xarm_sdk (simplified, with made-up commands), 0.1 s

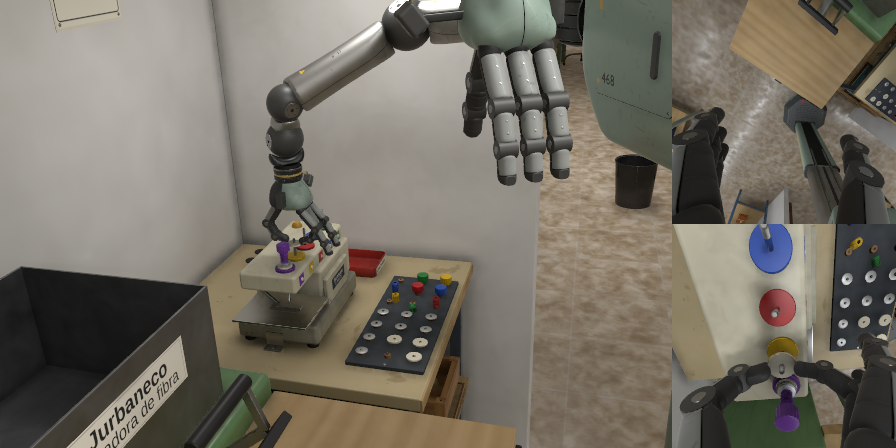R 589 -485 209, 0 0 -100, -87 49 0, 23, tips 0 -23 129, 23 86 141, 0 18 131, -23 86 141. L 442 301 624, 0 0 -100, 0 -100 0, 126, tips 0 76 145, 23 -74 147, 0 -74 147, -23 -74 147. Base. Camera 678 895 803, -12 -92 -37, -99 16 -7
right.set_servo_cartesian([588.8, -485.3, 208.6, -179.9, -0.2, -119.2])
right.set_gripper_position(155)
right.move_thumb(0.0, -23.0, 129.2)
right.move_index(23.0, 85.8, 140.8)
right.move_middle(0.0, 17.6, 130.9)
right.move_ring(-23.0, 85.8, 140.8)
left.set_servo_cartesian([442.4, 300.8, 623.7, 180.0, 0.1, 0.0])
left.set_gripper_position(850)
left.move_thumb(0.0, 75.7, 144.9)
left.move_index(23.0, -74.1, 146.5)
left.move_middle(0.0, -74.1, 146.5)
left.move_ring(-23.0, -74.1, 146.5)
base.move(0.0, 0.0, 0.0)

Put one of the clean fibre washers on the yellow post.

right.set_servo_cartesian([589.2, -484.4, 194.7, -179.8, -0.2, -119.2])
right.set_gripper_position(57)
right.move_thumb(0.0, -20.0, 128.0)
right.move_index(23.0, 85.1, 141.6)
right.move_middle(0.0, 12.2, 128.6)
right.move_ring(-23.0, 85.1, 141.6)
left.set_servo_cartesian([442.5, 300.6, 623.6, 180.0, 0.0, 0.0])
